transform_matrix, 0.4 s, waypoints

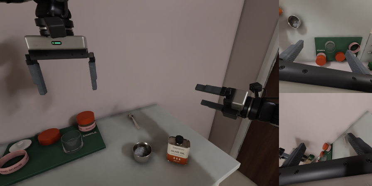R 474 -362 238, 86 50 -3, 34 -62 -71, 110. L 479 61 313, 0 0 -100, 0 100 0, 110. Base. Camera 129 -26 426, 89 -26 -38, -28 -96 0
right matrix: 0.375 0.335 0.864 0.474 -0.606 -0.617 0.502 -0.362 0.702 -0.712 -0.029 0.238; gripper: 0.110
left matrix: -1.000 0.000 0.002 0.479 0.000 1.000 0.000 0.061 -0.002 0.000 -1.000 0.313; gripper: 0.110
base: 0.000 0.000 0.000

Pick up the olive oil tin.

right matrix: 0.402 0.409 0.819 0.467 -0.474 -0.672 0.568 -0.345 0.783 -0.617 -0.076 0.211
